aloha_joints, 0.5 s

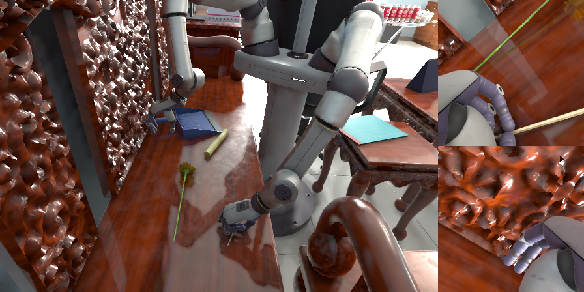R joints 7 71 100 69 -52 -22, 473 -308 140, 0 -1 -100, 47 -88 1, 50, tips 17 18 137, 26 85 137, 5 85 138, -15 85 133. L joints 15 98 65 -97 -16 23, 593 120 -9, 0 0 -100, -53 85 0, 0, tips 17 -41 113, 24 -57 114, 5 -33 90, -11 -29 79. Camera 1071 358 679, -69 -45 -57, -58 82 5
[0.266, 1.702, 1.139, -1.687, -0.284, 0.396, 0.00, 0.017, -0.041, 0.113, 0.024, -0.057, 0.114, 0.005, -0.033, 0.090, -0.011, -0.029, 0.079, 0.119, 1.232, 1.748, 1.201, -0.907, -0.379, 0.48, 0.017, 0.018, 0.137, 0.026, 0.085, 0.137, 0.005, 0.085, 0.138, -0.015, 0.085, 0.133]

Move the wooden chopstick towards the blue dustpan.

[0.243, 1.647, 1.222, -1.568, -0.275, 0.296, 0.00, 0.017, -0.042, 0.112, 0.024, -0.055, 0.113, 0.005, -0.034, 0.089, -0.011, -0.029, 0.079, 0.119, 1.232, 1.748, 1.201, -0.907, -0.379, 0.47, 0.017, 0.018, 0.136, 0.025, 0.085, 0.138, 0.005, 0.085, 0.138, -0.015, 0.086, 0.133]
